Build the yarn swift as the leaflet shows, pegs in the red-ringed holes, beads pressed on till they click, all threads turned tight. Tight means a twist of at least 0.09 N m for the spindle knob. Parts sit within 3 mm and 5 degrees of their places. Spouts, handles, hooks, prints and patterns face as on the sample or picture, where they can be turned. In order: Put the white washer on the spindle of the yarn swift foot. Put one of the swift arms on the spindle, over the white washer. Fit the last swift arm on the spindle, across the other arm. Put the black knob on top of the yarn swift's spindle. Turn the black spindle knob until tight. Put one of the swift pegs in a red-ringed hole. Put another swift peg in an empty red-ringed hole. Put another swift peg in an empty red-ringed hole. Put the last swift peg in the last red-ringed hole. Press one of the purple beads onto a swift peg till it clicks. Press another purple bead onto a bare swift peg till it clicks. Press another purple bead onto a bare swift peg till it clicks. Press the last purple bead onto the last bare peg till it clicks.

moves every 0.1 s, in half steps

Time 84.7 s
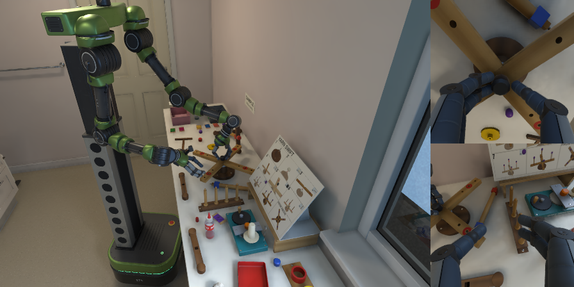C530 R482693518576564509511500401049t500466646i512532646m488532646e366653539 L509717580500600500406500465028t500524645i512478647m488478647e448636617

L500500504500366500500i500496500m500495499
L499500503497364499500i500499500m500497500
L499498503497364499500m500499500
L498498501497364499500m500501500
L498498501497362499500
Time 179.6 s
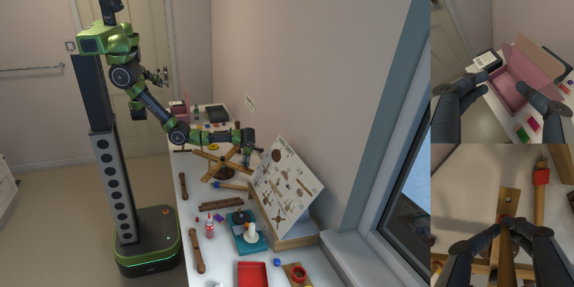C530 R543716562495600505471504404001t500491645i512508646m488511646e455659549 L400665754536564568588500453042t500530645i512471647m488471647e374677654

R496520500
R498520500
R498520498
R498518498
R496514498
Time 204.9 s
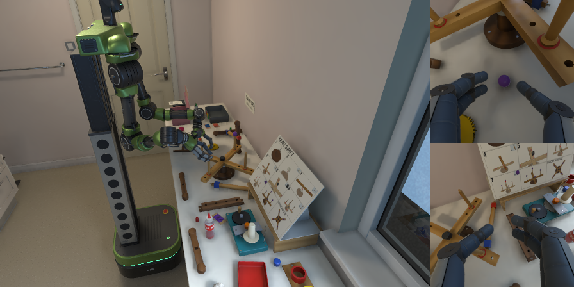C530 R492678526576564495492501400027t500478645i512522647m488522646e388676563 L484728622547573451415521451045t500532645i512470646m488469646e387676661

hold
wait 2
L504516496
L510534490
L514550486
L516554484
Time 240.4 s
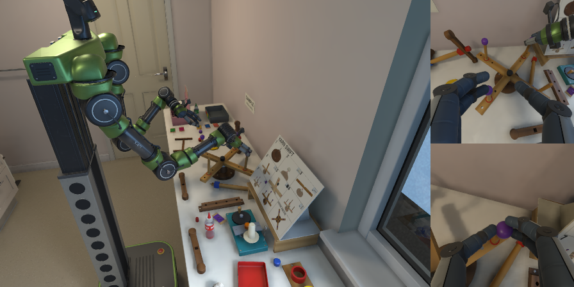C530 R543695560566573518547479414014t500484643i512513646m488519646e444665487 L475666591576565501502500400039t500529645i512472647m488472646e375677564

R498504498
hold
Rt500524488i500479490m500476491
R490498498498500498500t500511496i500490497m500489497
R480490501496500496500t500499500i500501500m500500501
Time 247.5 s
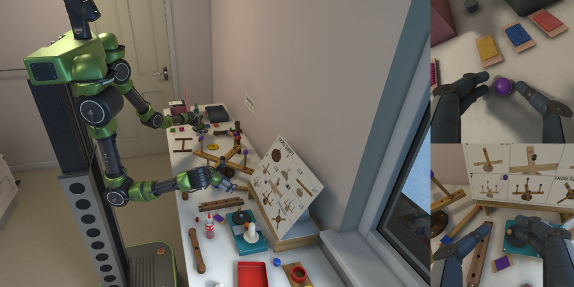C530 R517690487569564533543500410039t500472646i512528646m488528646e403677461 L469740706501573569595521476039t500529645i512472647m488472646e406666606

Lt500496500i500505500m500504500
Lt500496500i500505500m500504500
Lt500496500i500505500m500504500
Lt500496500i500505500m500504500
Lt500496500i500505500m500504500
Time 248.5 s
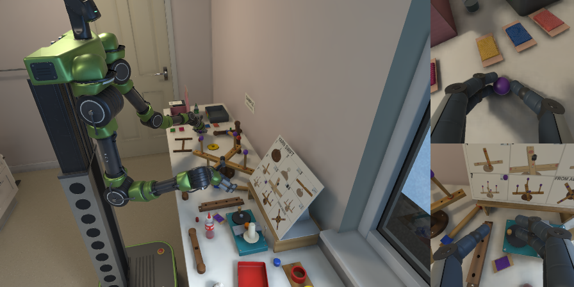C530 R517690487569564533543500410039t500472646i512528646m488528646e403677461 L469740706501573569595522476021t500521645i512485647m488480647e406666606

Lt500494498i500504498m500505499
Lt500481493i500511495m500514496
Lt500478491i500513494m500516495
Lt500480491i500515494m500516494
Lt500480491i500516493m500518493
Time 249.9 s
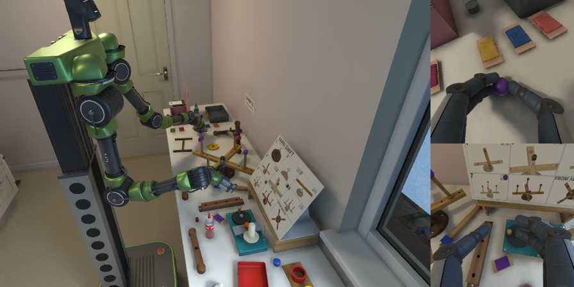C530 R517690487569564533543500410039t500472646i512528646m488528646e403677461 L469738706501573569595522476015t500516644i512487646m488481646e405666605

L499436478500506500500t500475488i500521490
L501424458500512500500m500524490
L502412436500520500500t500474487i500522489m500525489
L503400414502528500500t500473486
L503392398502532500500m500525488
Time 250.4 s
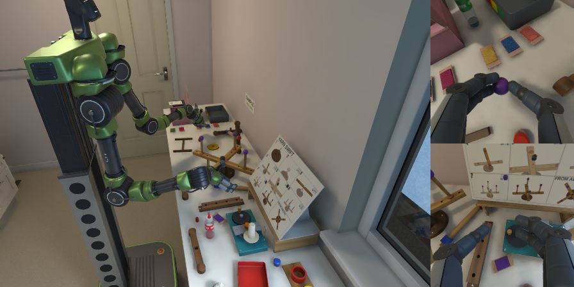C530 R517690487569564533543500410039t500472646i512528646m488528646e403677461 L470722697508573568592522466015t500516644i512487646m488481646e399671595

L503386390502536500500
L505384388500536500500
L505384388500536502500
L505386388500536502500
L505386388500536502500
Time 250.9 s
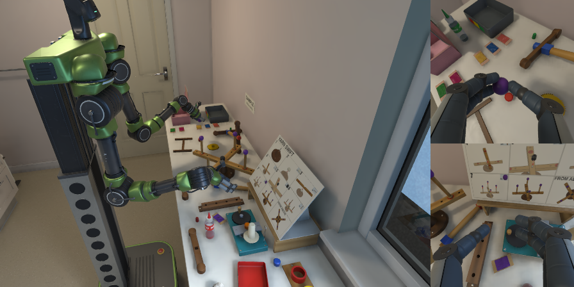C530 R517690487569564533543500410039t500472646i512528646m488528646e403677461 L471699674525572565580523444015t500516644i512487646m488482646e392675583

L507392382500538500500
L506404374500542500500
L506428364500546500500
L508454354500548500500
L508476348500550500500
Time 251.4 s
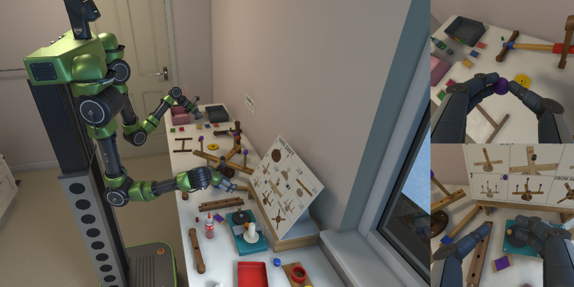C530 R517690487569564533543500410039t500472646i512528646m488528646e403677461 L473681648542572555560523423015t500516644i512487646m488482646e387677575

L509490344500552500500
L509496342500554500500
L509500342500554500500
L509502342500554500500
L509504342500554500500t500474487m500526488
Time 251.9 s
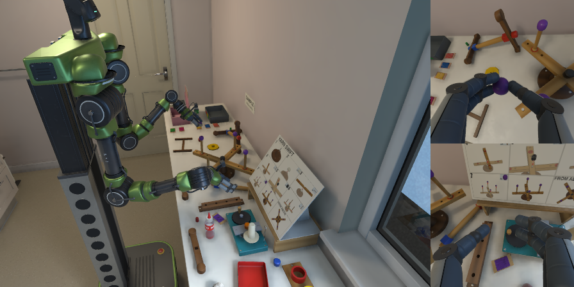C530 R517690487569564533543500410039t500472646i512528646m488528646e403677461 L476680615559572537528524407015t500516644i512487646m488482646e377677566

L511510342500554500500
L511514344500554500500
L511518344500552498500
L509520344500552498500
L509520344500552498500
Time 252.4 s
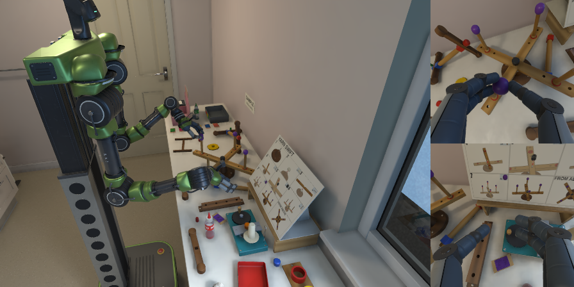C530 R517690487569564533543500410039t500472646i512528646m488528646e403677461 L478682582569571514493526404015t500516644i512487646m488482646e369677564

L510520348500552500500
L510518364498548500500
L509514386498540500500
L506510420498528500500
L503506454
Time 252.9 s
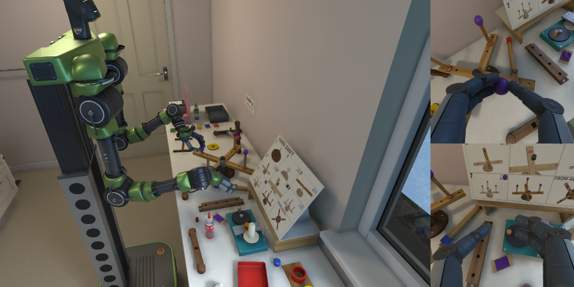C530 R517691487569564533543501410039t500472646i512528646m488528646e403677461 L480686555569572492464526411015t500516644i512487646m488482646e370677567

hold
hold
hold
hold
hold
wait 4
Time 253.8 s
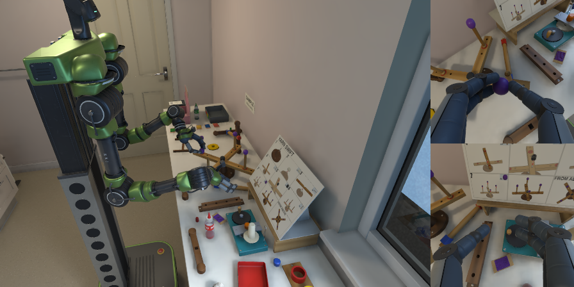C530 R517690487569564533543501410039t500472646i512528646m488528646e403677461 L481686552569571490461525411015t500516644i512487646m488482646e370677567

L510504494
L524510487
L535514481
L537514481
L530512483t500475488m500527487
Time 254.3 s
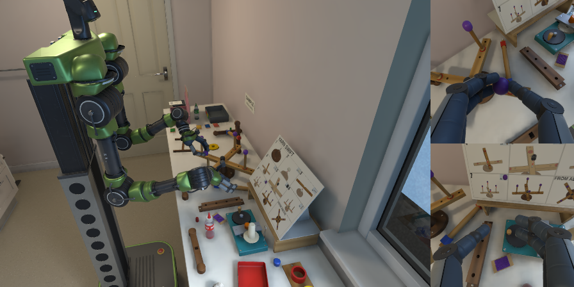C530 R517691487569564533543501410039t500472646i512528646m488528646e403677461 L487688550569572490461525411015t500516644i512487646m488482646e375677568

L522508487
L510510494
L504510496
L500514500
L498516500
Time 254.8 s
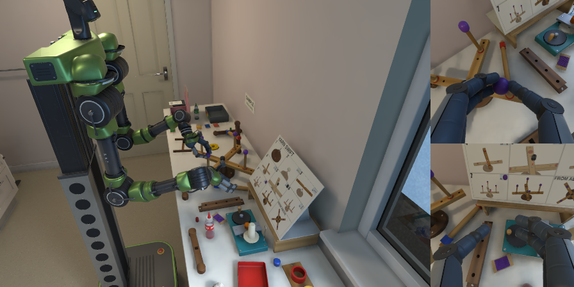C530 R517690487569564533543501410039t500472646i512528646m488528646e403677461 L489691548569572490461525411015t500517644i512487646m488482646e377677568

hold
L498506500
hold
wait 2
L496500500
L496502496502500498500
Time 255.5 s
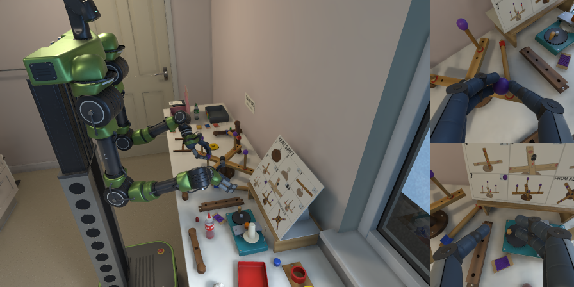C530 R517690487569564533543501410039t500472646i512528646m488528646e403677461 L489692548569571490461525411015t500517644i512487646m488482646e376677568

L494504492506500496500
L494506490508500496500
L492508490506502496500
L494508492
L496510496502500498500
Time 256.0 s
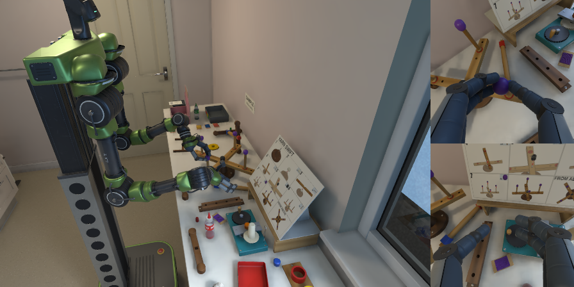C530 R517690487569564533543501410039t500472646i512528646m488528646e403677461 L488694547571570492461530413015t500517644i512487646m488482646e374677568

L498510498
L500512500
L500514500
L500518500
L498520500
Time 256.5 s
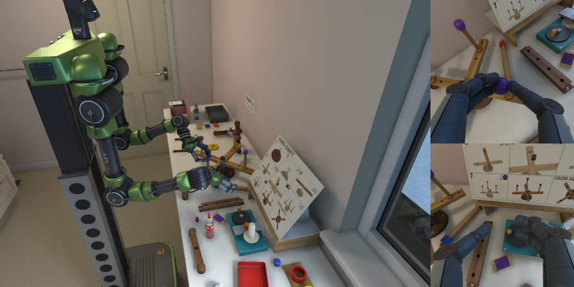C530 R517690487569564533543501410039t500472646i512528646m488528646e403677461 L488695546572569493462531413015t500516644i512487646m488482646e373677568

L500524500
L500526500
L500530500t500472485m500524490
L500500500500500500500
L498500502500500502500
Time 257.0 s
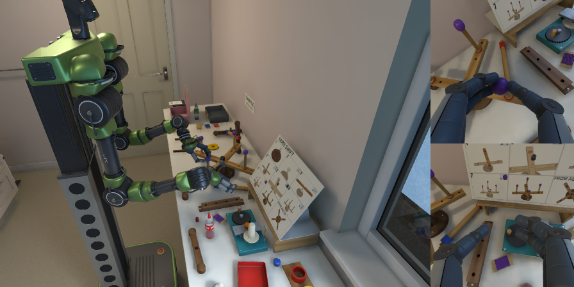C530 R516690487569564533543501410039t500472646i512528646m488528646e403677461 L488695546573568493462531413015t500515643i512486646m488481646e372677568

hold
hold
hold
hold
L496502502498500504500t500475487i500522490m500524491
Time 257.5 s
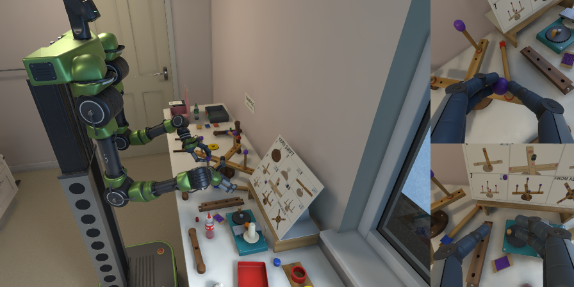C530 R517690487569564533543501410039t500472646i512528646m488528646e403677461 L489695546572569493462531413015t500515643i512486646m488481646e373677568

L496496508494500508500t500487495i500511496m500512496
L498488514490500512500t500501500i500500501m500501500
L500486514490500510500t500502500i500498500m500499500
Lt500502500i500497500m500497500
Lt500502500i500496500m500496500
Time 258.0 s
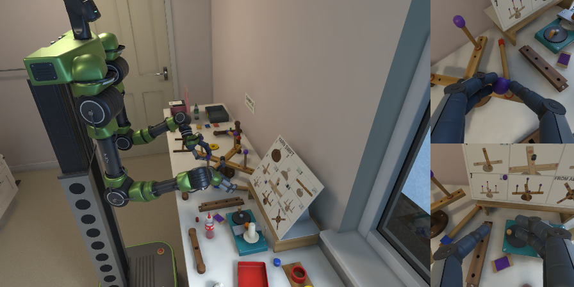C530 R517691487569564533543501410039t500472646i512528646m488528646e403677461 L489694548568572490460525411020t500519644i512484646m488478646e376677568

Lt500508501i500488500m500492500
Lt500509501i500486500m500492500
Li500486500
Lt500504501i500495500m500499500
Lt500502501i500500501
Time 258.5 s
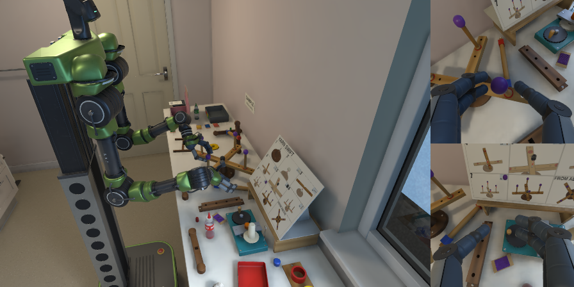C530 R517690487569564533543501410039t500472646i512528646m488528646e403677461 L489694548568573490460524411040t500528645i512470646m488471647e376677568

Li500502500m500502500
Li500502500
hold
L496496500
L492488502
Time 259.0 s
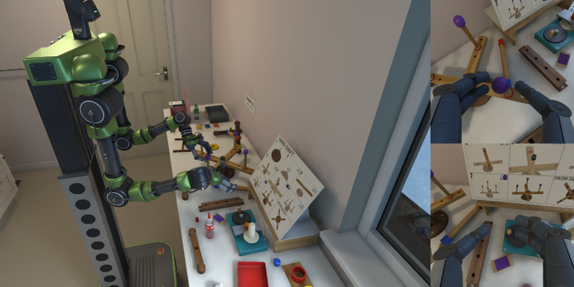C530 R517690487569564533543501410039t500472646i512528646m488528646e403677461 L488693548568573490460524411039t500528646i512472647m488472647e376677568

L488478504
L482464509500498498500
L472458511
L452458513
L430466516500500498500
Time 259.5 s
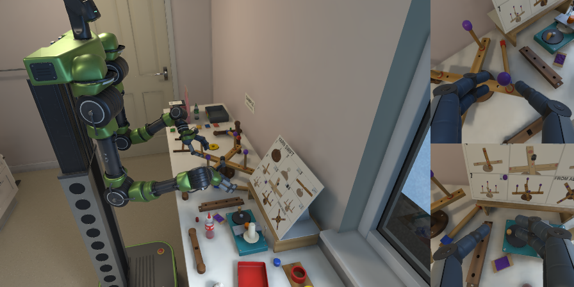C530 R517691487569564533543501410039t500472646i512528646m488528646e403677461 L483686550569572490461525411039t500528646i512472647m488472647e374677568

L406474517
L395480519
L400486517
L420490512
L452494507
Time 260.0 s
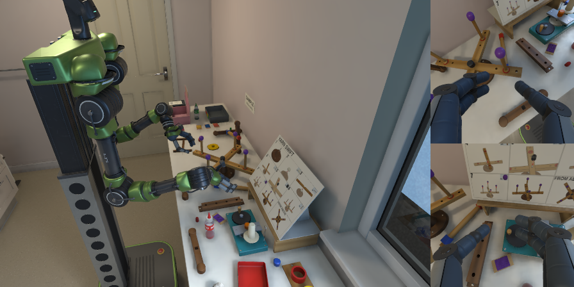C530 R517690487569564533543501410039t500472646i512528646m488528646e403677461 L464683554569571490461525411039t500528646i512472647m488472647e356674565

L478496503
hold
hold
hold
hold
hold
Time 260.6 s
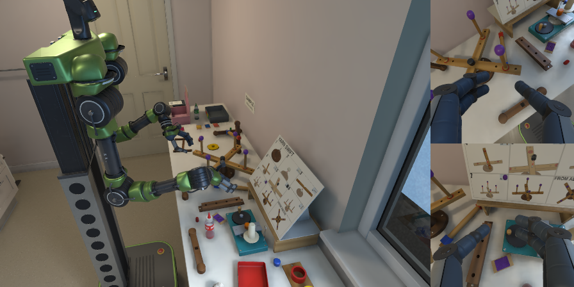C530 R517690487569564533543501410039t500472646i512528646m488528646e403677461 L463682554569572490461525411039t500528646i512472647m488472647e353673564

hold
hold
hold
hold
hold
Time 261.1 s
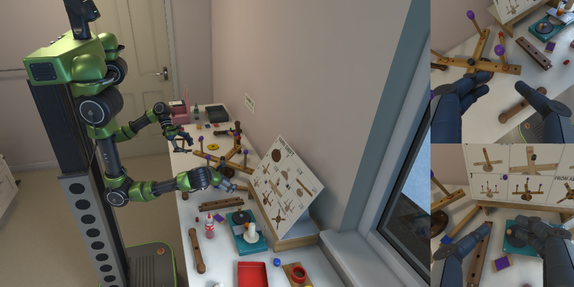C530 R517690487569564533543501410039t500472646i512528646m488528646e403677461 L463682554569572490461525411039t500528646i512472647m488472647e353673564

hold
hold
hold
hold
hold
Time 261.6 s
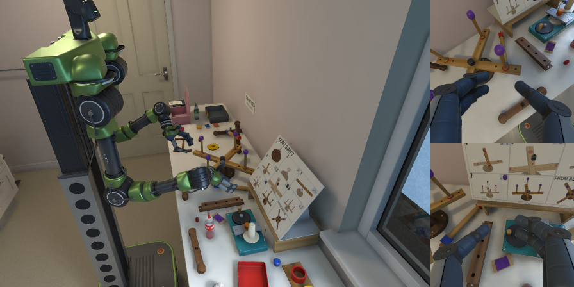C530 R517690487569564533543501410039t500472646i512528646m488528646e403677461 L463682554569572490461525411039t500528646i512472647m488472647e353673564

done
